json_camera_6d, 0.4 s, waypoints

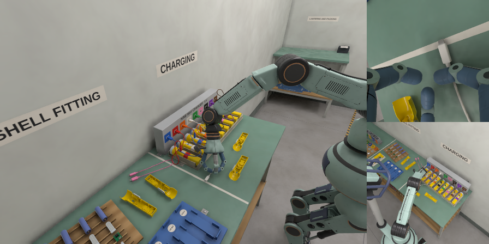R 138 226 849, 4 100 -2, 0 2 100, 18, tips 0 -17 133, 15 8 133, -15 9 132. Base. Camera 679, -4 -85 -53
{"arm": {"position": [0.138, 0.226, 0.849], "rotation": [-0.999, 0.038, 0.004, 0.005, 0.023, 1.000], "gripper": 0.018, "thumb": [0.000, -0.017, 0.133], "index": [0.015, 0.008, 0.133], "middle": [-0.015, 0.009, 0.132]}, "base": [0.000, 0.000, 0.000]}

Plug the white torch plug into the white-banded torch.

{"arm": {"position": [0.132, 0.225, 0.851], "rotation": [-0.970, -0.100, 0.222, 0.220, 0.029, 0.975], "gripper": 0.019, "thumb": [0.000, -0.018, 0.133], "index": [0.015, 0.009, 0.132], "middle": [-0.015, 0.008, 0.132]}, "base": [0.000, 0.000, -0.001]}
